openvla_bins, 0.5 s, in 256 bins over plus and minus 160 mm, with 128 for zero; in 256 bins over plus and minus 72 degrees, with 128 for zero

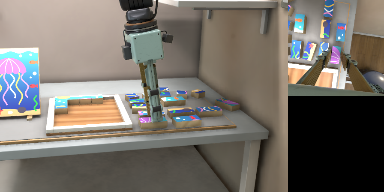R 29 42 1044, 15 93 35, 22 31 -93, 44. Base. Camera 1164, 2 -95 -31

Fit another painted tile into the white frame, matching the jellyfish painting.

128 132 129 128 128 128 63 128 128 128
